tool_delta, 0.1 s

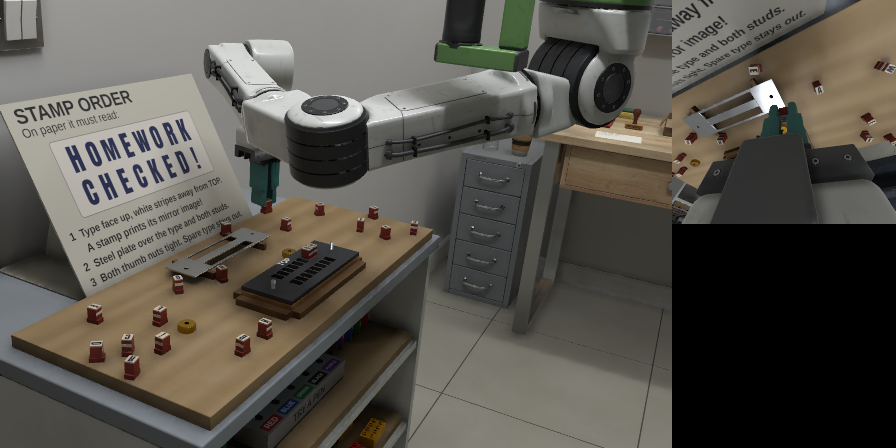R -98 389 1137, 0 100 1, 65 0 76, 13. Base. Camera 487, 2 35 93, 100 -7 0

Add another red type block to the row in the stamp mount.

R465485499500499451487 B500500500
